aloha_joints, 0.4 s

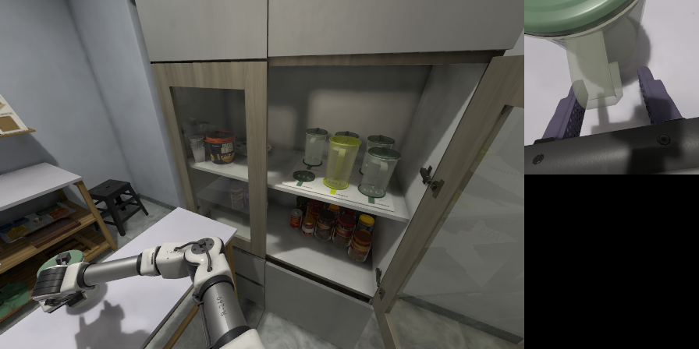R joints -33 81 -95 80 -126 63 58, 456 677 846, 24 51 -83, 91 -42 0, 52. Torso joints 654. Base. Head 14 29. Camera 258 23 1473, 85 22 -48, 25 -97 0
[-0.580, 1.414, -1.655, 1.400, -2.208, 1.102, 1.004, 0.47, 0.654, 0.000, 0.000, 0.000, 0.251, 0.499]

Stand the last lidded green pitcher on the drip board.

[-0.581, 1.413, -1.655, 1.400, -2.209, 1.101, 1.005, 0.11, 0.654, 0.000, 0.000, 0.000, 0.251, 0.499]
